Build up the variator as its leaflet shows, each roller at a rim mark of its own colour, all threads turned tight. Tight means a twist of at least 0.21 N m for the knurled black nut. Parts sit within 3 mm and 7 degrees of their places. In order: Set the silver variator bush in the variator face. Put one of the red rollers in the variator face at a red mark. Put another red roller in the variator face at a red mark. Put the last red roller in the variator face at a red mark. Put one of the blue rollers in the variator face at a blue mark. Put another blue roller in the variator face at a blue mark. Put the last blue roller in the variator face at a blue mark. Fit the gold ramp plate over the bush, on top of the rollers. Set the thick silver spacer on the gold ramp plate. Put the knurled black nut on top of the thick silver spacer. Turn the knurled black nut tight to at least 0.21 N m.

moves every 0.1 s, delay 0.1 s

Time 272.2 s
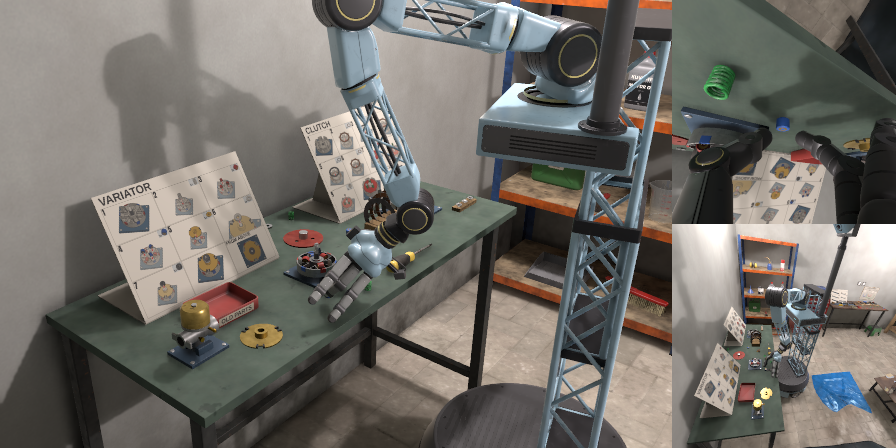C525 R497702598434574514479500402031t500472676i530619662m500526678r470622659e503542594

R500505501i500507494
R500504501
R500503500
R500503500i500503497
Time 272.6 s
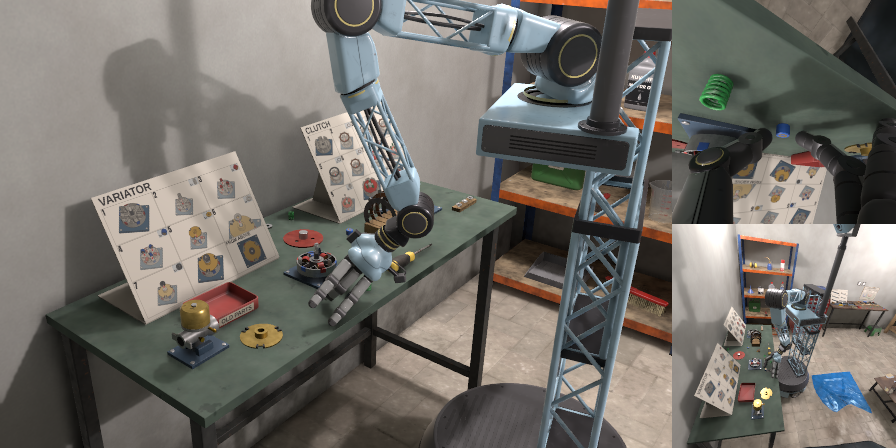C525 R497704599434574514479500402031t500472676i530622660m500526678r470622659e503544594

R501503500
R501502500
R500502500
R500500500
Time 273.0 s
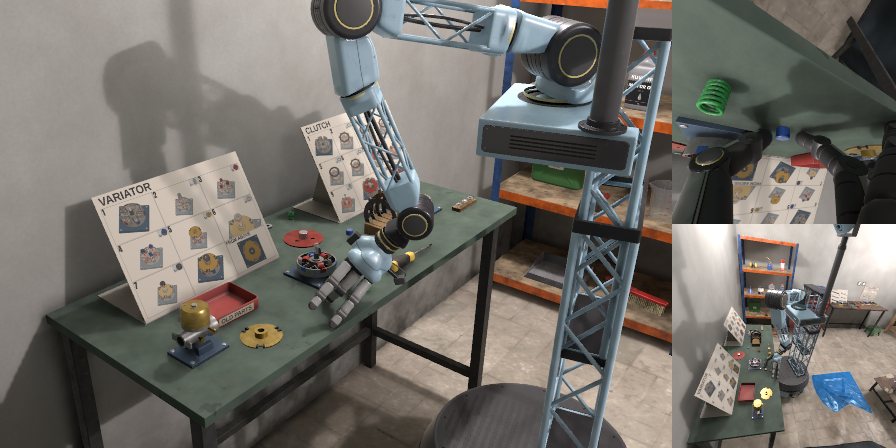C525 R497705598434574514479499402030t500472675i530625657m500526678r470622659e503545594

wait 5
R499500500
hold
R498500501t500499501
R499500501
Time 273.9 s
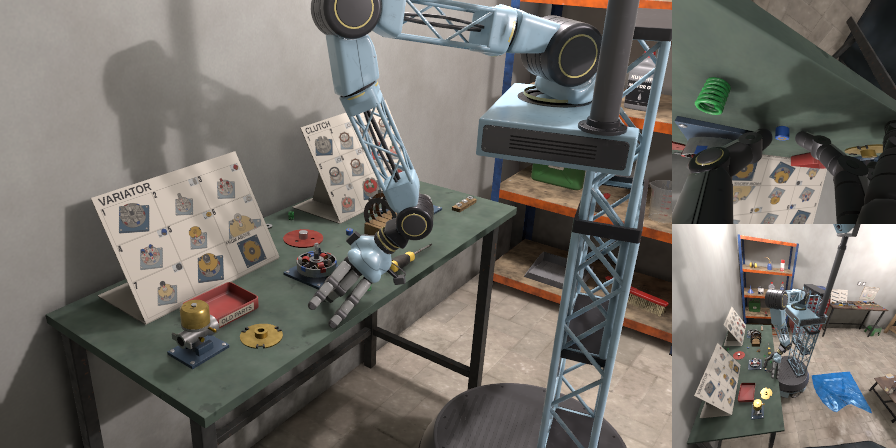C525 R496705598434574513479499402031t500472675i530625657m500526678r470622659e503545594

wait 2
Rt500504500m500497500r500502498
Rt500507500m500494500
Rt500510499m500490500
Rt500506499m500496500r500503497
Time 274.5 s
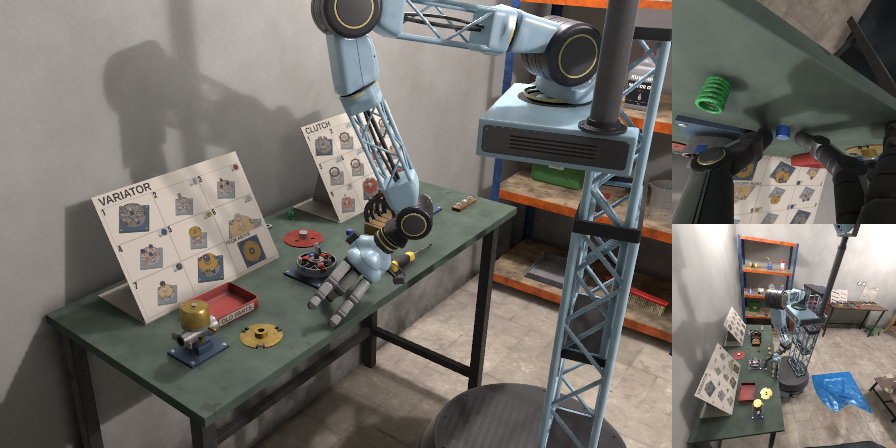C525 R496705599434574514479500402027t500474676i530625657m500524678r470622660e503545594

Rt500506500m500495500
Rt500501499i500499501m500498499
Rt500504498i500495505m500493497r500501499
Ri500493506m500492497r500496503
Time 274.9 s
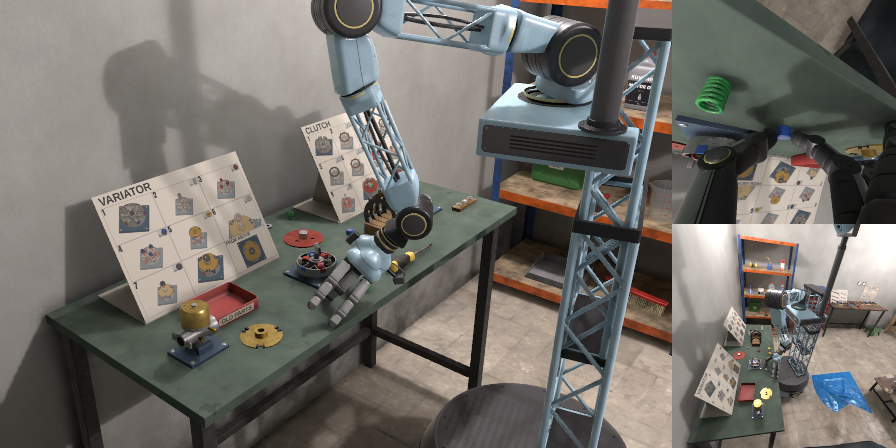C525 R496705599434574514479500402017t500479676i530625657m500519678r470621660e503545594

R500499500t500504499i500493506m500495498r500495504
R500497500i500493506m500495498
R500492501500501501500t500504499i500492506m500494498r500499500
R501485502499501502500t500505499i500492506m500493498r500499500
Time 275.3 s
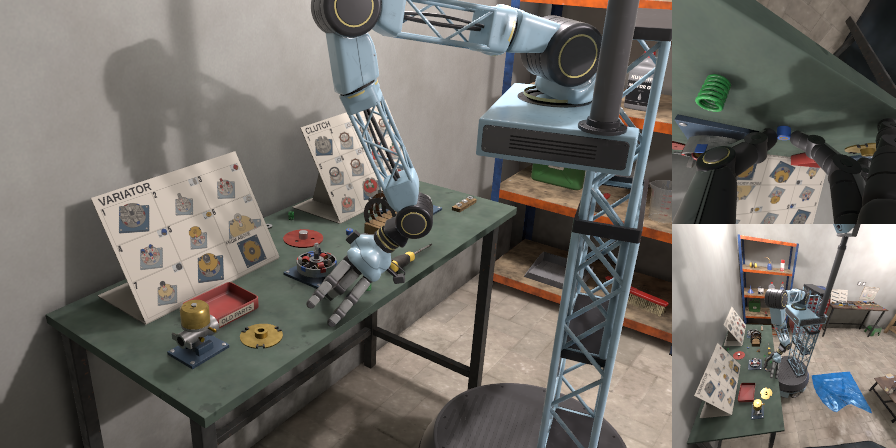C525 R496704598434574513479499402016t500479676i530619662m500518677r470613667e503544594

R502478506494502506500t500504499i500493505m500494499
R504473511487504511500t500503499i500494504m500496499r500504497
R506475517478506514500i500496502r500507495
R509479521471507514500i500499501r500508494e484523566
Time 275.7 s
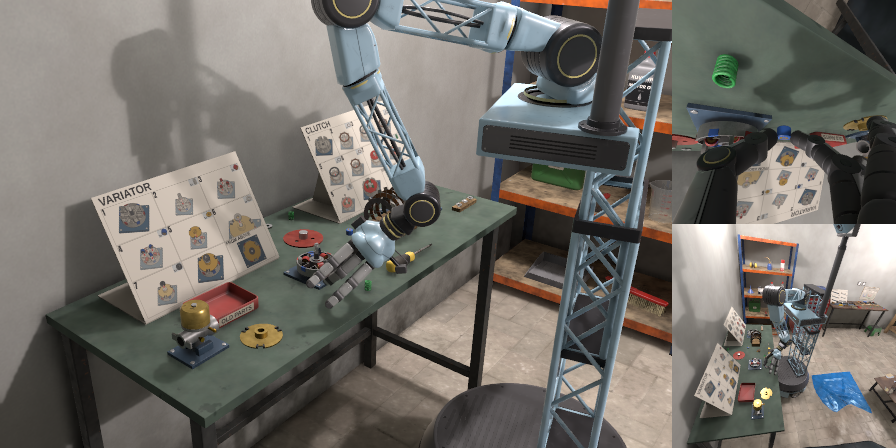C525 R497695601428569508476485404016t500479676i530610668m500518678r470608670e502541599

R510483523467507512500i500499500m500495498e486528572
R510486524465506508500t500504499i500498501m500494498r500504497e492523552
R509489523464504504500m500493498e496516542
R509493522464503499500t500505498i500495503m500492497r500502499e500512555
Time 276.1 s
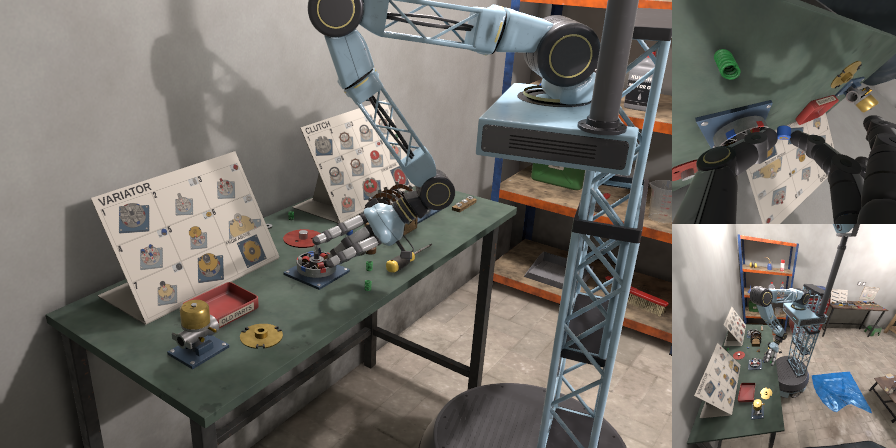C525 R501688609419557487472442424016t500479676i530608669m500518678r470611668e498549623

R508495525463503494500i500495503r500501499e505504574
R508497527462502491500i500494503e510499581
R509499527461502486500i500496502m500493498r500499500e517496579
R508501526461502482500r500496502e521492573
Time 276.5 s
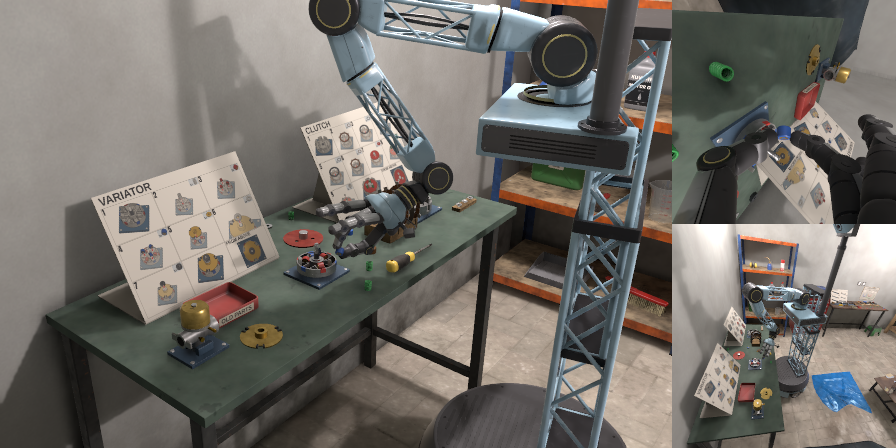C525 R504686618422551463462415463016t500479676i530602673m500518678r470611668e500551648

R503502524466501479500i500499501r500495503e521484557
R499504521471500477500r500493504e518482539
R493506516476500476500r500493504
R485510513481501474500e517480527
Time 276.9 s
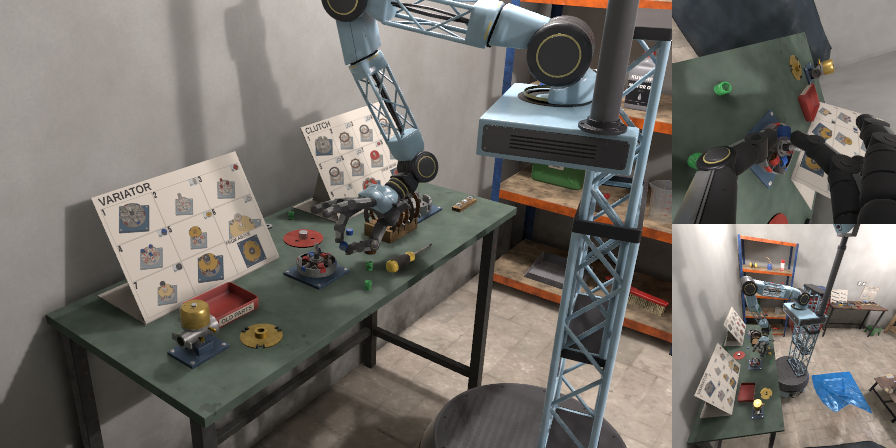C525 R505687626436550442438422502016t500479676i530601674m500518678r470605671e507546671

R481513510486501476500i500499500r500496502e519484531
R484516507492500483500e512495522
R491516503496500491500
R496510499499500496500
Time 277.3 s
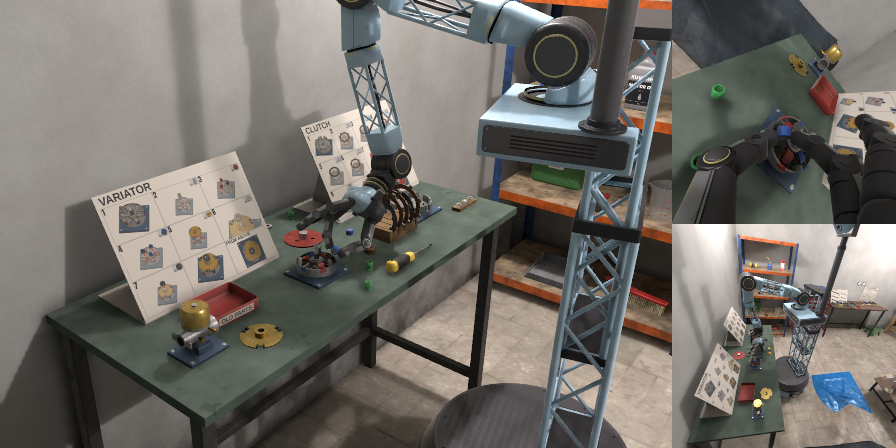C525 R499693630450555433419444515016t500479676i530600674m500518678r470601673e514541682

Rt500503499i500501499m500494498
Ri500505498m500495498r500504498
Ri500507496r500506496
Ri500507496r500507496
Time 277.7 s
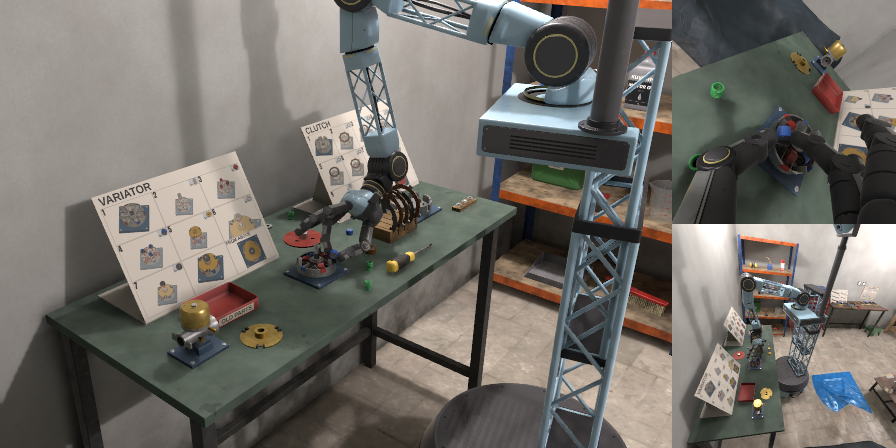C525 R499694630451556433418445515016t500479676i530603672m500518678r470602673e513543682

R500502500i500505497r500506497
R501503501501500500500
R501504500
R501504500501501500500i500502499r500501499
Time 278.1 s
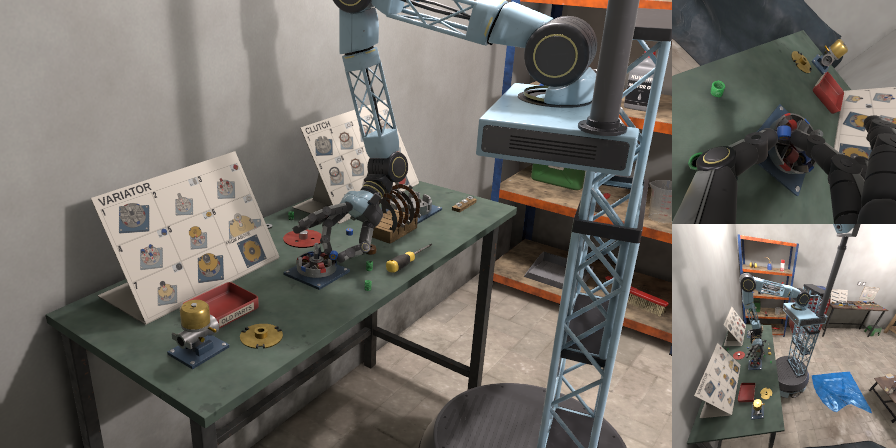C525 R499695630451556433418445515016t500479676i530609669m500518678r470609669e513543682

R500504500501501500500
hold
R500501500
hold
hold
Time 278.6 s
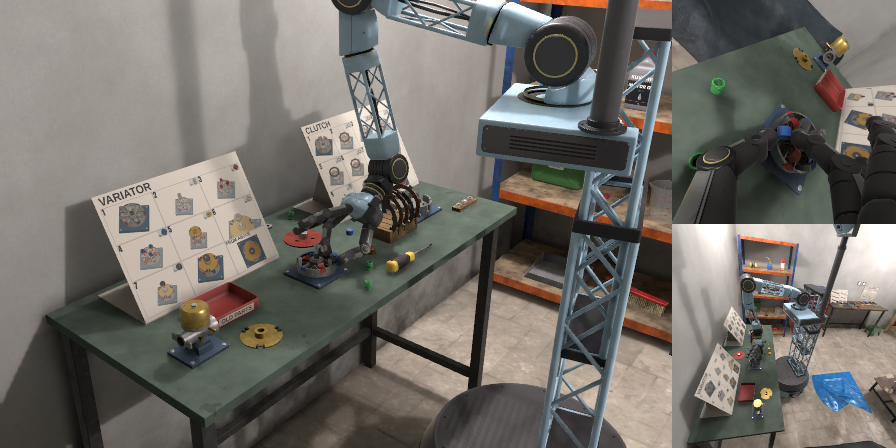C525 R499697630450557434418445515016t500479676i530611668m500518678r470610668e513544682

Rt500502500m500496499
Rt500501500m500498500
Rt500500499m500501500
Rt500500499
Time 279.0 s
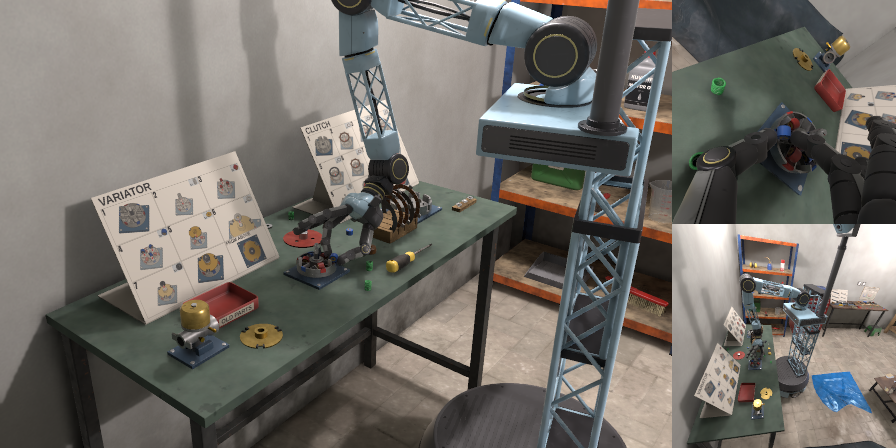C525 R499697630450557434418445515017t500479676i530611668m500519678r470610668e513544682

Rt500499500
Rm500501499
Rt500497500m500502500
Rt500494500i500503498m500506500r500503498
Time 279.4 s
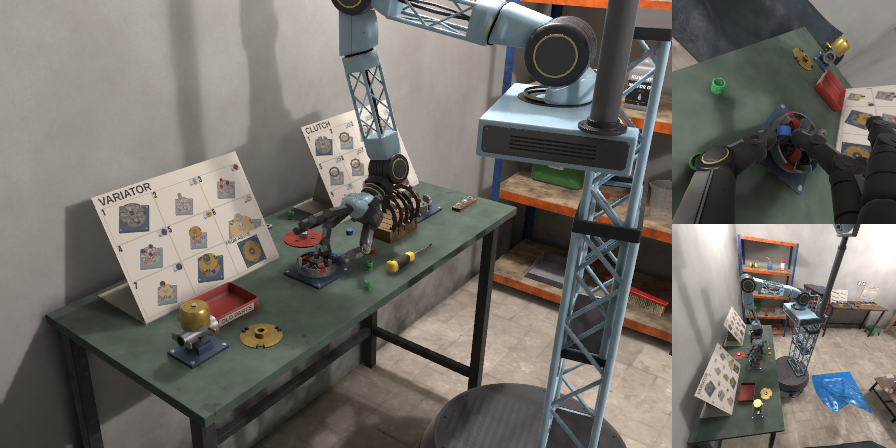C525 R499697630450557434418445515019t500478676i530611668m500520678r470610668e513544682

Rt500493500i500508494m500506500r500508494
Rt500495500i500511492m500505500r500511492
Ri500510492r500510492
Ri500507495r500507494
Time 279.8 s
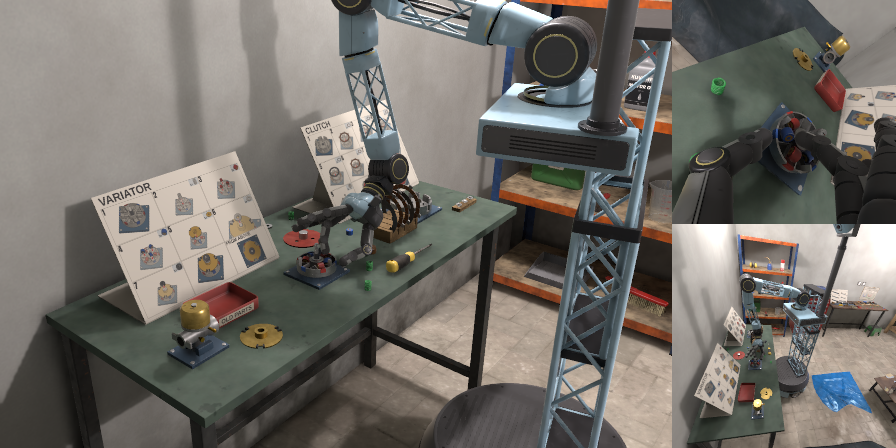C525 R499697630450557434418445515031t500472676i530620661m500526678r470619662e513544682

hold
Ri500503497r500503498
hold
hold
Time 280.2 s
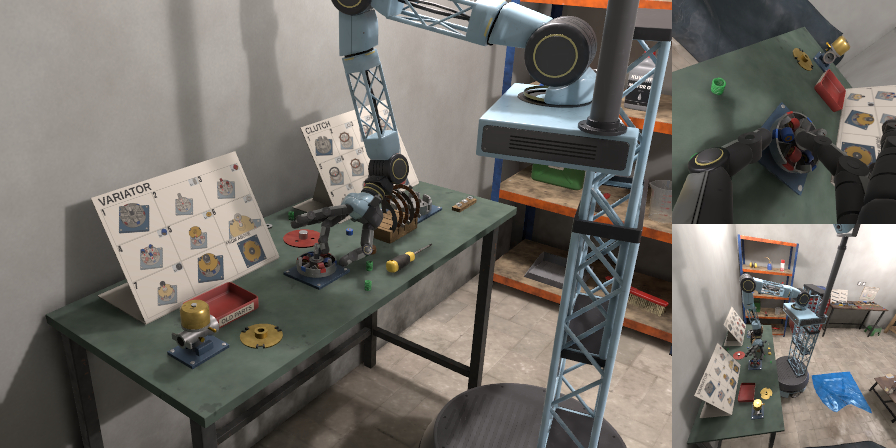C525 R499697630450557434418445515032t500471676i530623658m500527678r470624657e513544682

R501493501501502498500m500499500
R501486502501505496500t500503499i500498502m500495499r500498502
R498480504502510490500t500501500i500501500m500499500r500500499
R494479506502514484500t500502499i500499501m500497499r500499500
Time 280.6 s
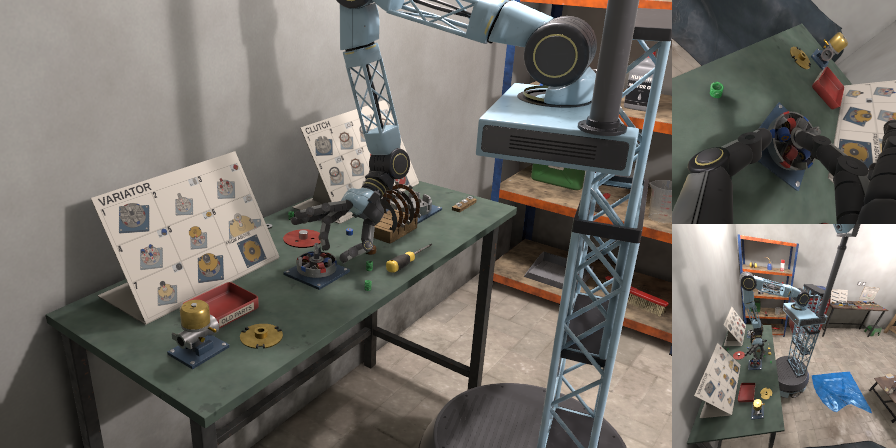C525 R499693630450559437416448518029t500472675i530624658m500525678r470624658e513540681

R485480504503520479500t500500501i500501499m500502501r500501499
R479485501503524477500r500505496
R478492496503524478500r500505496e503461463
R481499495503521481500i500503497e500474467
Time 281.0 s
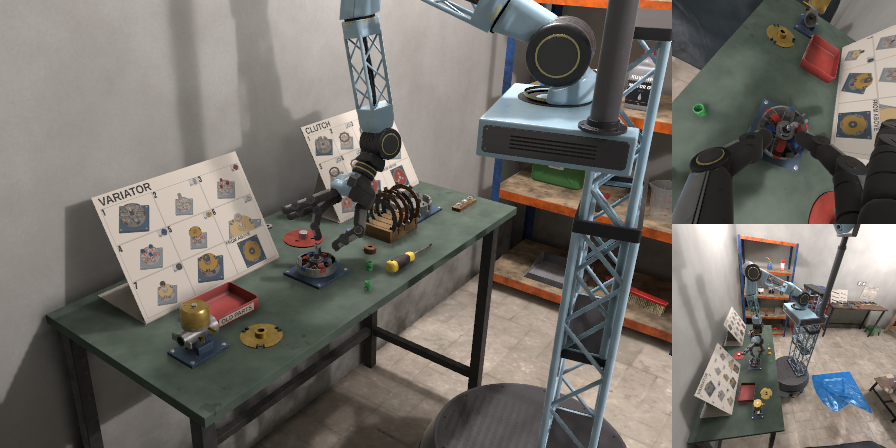C525 R493687632454575453414473542030t500472676i530623659m500525678r470623658e516522672

R487506495503514486500e496488474
R492510497503509491500
R496508498
R499503499
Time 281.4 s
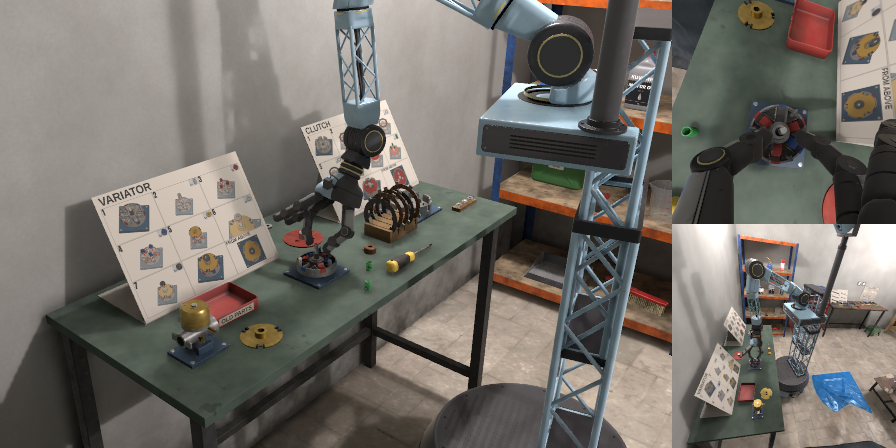C525 R488690631460584464419486557030t500472676i530622659m500526678r470623658e515516662

R500500500500500500500
hold
R500500500
hold
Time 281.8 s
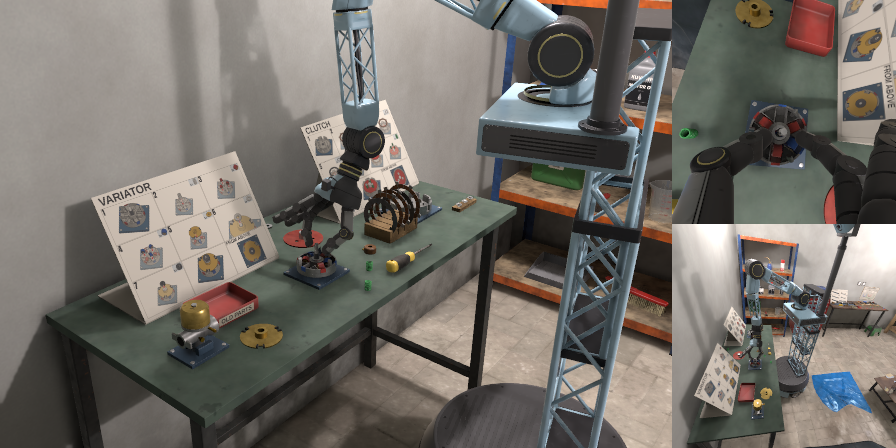C525 R488690631460585464419486557030t500472676i530622659m500526678r470623658e514516661

R501502501
R501503501
R501503501
R500502501
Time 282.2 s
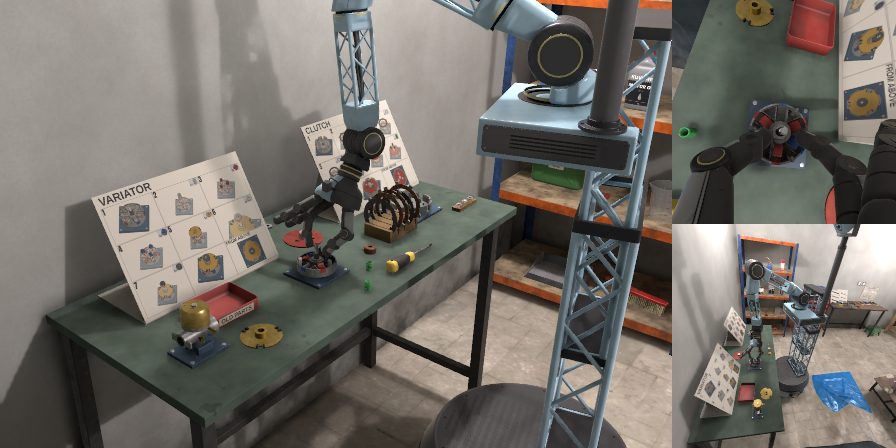C525 R489691631460585464419486557030t500472676i530622659m500526678r470623658e514517661

R500503501
R500503501
R501502502
R501501502
